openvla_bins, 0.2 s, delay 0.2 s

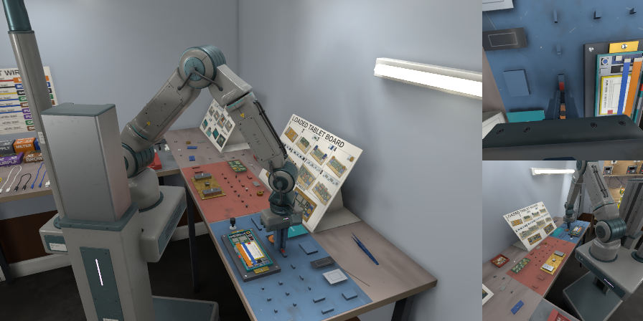R 114 247 956, 1 91 41, -93 15 -33, 8. Base. Camera 636, 0 -91 -41

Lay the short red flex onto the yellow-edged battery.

127 125 126 128 128 128 10 128 128 128
